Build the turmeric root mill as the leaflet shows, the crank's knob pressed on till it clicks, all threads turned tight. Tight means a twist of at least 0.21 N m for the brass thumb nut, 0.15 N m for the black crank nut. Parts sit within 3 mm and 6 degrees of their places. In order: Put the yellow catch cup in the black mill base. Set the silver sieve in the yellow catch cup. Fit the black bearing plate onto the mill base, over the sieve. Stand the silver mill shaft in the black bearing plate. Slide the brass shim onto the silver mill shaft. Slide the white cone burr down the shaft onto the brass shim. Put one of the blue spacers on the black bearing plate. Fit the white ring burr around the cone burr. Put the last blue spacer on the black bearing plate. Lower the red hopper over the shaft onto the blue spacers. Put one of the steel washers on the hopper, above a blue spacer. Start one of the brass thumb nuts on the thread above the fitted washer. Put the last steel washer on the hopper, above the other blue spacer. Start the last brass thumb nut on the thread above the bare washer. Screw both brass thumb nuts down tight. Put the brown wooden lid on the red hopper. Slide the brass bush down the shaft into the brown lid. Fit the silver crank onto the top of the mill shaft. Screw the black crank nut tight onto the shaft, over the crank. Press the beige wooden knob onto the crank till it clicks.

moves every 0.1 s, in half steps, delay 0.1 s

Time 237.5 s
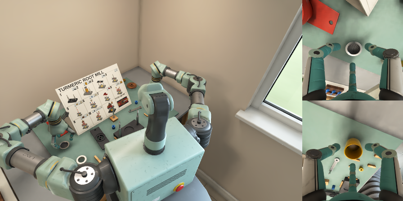C542 R526727512500600500557500418070t500457647i537522647m463522647e578661464 L398730420500600500597500526069t500543647i536479646m464479646e381655353

R501528496
R501518498
R501512496
hold
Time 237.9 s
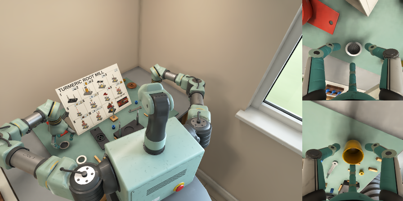C542 R526732512500600500557500418070t500457647i537522647m463522647e577664463 L398730420500600500597500526069t500543647i536479646m464479646e381655353

R501500498
hold
hold
hold
Rt500504500i496498500m504498500
